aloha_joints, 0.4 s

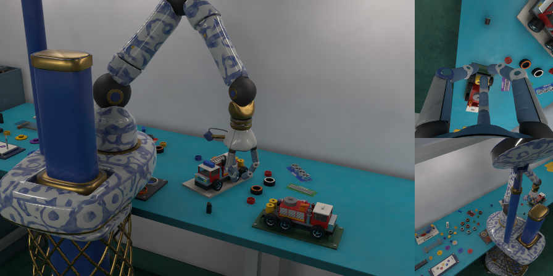R joints 49 34 -48 119 38 43 -103, 72 -394 143, 1 0 -100, 95 -32 1, 19, tips 0 -20 145, 14 8 145, -14 8 145. Torso joints 586. Base. Camera -1096 -694 757, 87 30 -39, 33 -94 2
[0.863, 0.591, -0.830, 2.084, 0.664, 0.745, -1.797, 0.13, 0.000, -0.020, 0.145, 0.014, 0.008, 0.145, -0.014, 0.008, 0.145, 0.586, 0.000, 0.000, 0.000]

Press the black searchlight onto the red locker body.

[0.816, 0.551, -0.856, 2.238, 0.717, 0.650, -1.793, 0.19, 0.000, -0.022, 0.147, 0.018, 0.011, 0.146, -0.019, 0.011, 0.146, 0.587, 0.000, 0.000, 0.000]
